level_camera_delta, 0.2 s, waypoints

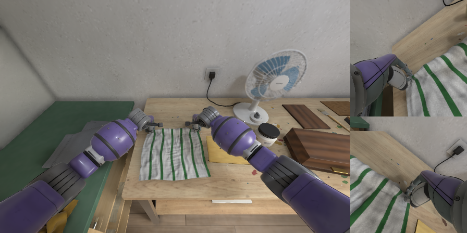R 112 551 479, 0 100 0, -4 0 100, 0, tips 16 42 123, 22 55 125, 4 54 124, -12 51 122. L -130 549 468, 0 100 1, 5 1 -100, 0, tips 19 -47 121, 25 -58 125, 4 -50 122, -12 -52 122. Base. Head 0 43. Camera 720, 0 68 73, 100 0 0

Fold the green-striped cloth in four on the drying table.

R501485493502499500500t502526487i498482492m501493497r500499500 L500486493501500500500t500480489i495519492m500502499r500501500 B500500500
